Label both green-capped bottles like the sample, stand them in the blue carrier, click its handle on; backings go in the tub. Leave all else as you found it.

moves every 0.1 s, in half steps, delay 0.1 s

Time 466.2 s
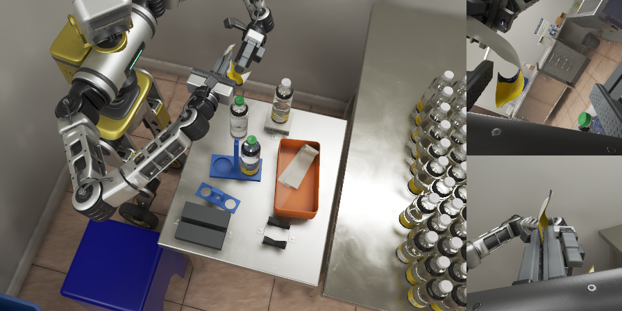C565 R500727429537500593593500463002e422748338 L504756430463500407476597510110e502769548

L520496535503500508475e485494522
L517488532510500527500
L516478526519500548500
L513470520526500563500
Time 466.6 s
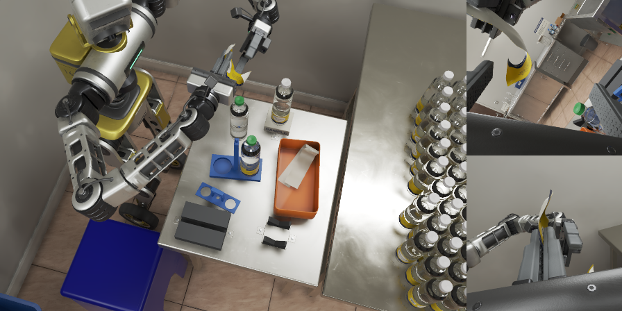C565 R500727429537500593593500463002e422748338 L509754439463500407463592515110e498766554

L511466519529500570500
L511466519530500574500
L511466517530500574500e493470507
L513466516530500574500e493466505
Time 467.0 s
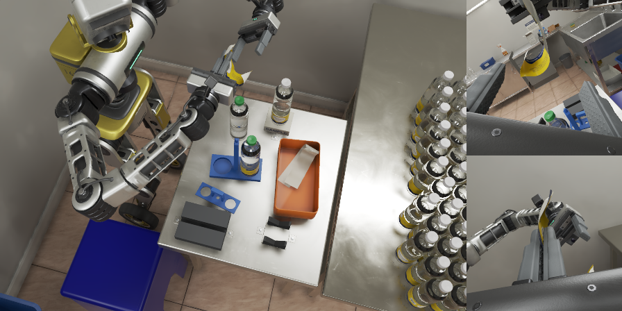C565 R500727429537500593593500463002e422748338 L511748442463500407427562530085e497762555

L511466519529500572500
L508474515525500559500
L505480509517500544500
L503490504510500523500
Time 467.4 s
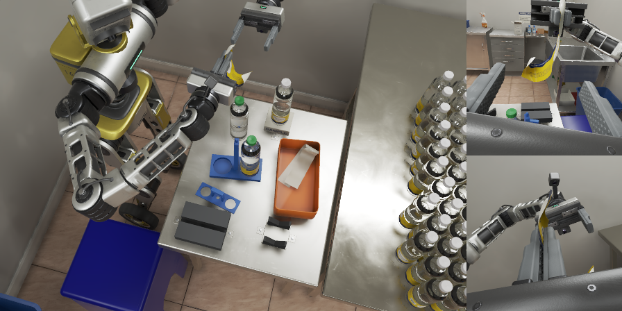C565 R500727429537500593593500463002e422749338 L513741446463500407408507537085e495756556

L502496502503500508500
hold
hold
R501502494495498493500
